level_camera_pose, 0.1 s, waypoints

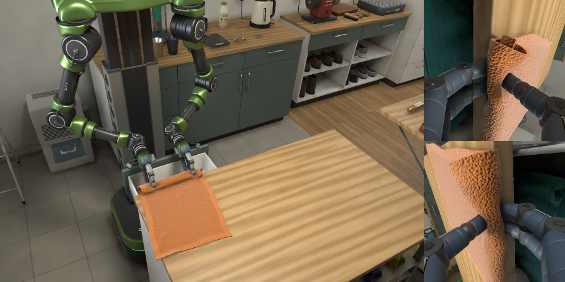R -228 1086 1057, 37 58 -73, -26 82 51, 10, tips 0 -13 144, 12 13 146, -12 15 146. L -63 1087 1139, 37 57 -73, 26 -82 -51, 9, tips 0 14 144, 12 -12 146, -12 -11 146. Base. Camera 1901, 1 62 78, 100 -2 0
R443772514537558427474582551010t500500500i500500500m500500500 L484772535537557427526418449009t500500500i500500500m500500500 B500500500

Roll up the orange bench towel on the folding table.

R443772514537557427474582551000t500504498i500496498m500496499 L484772535537557427526418449000t500494498i500503499m500505499
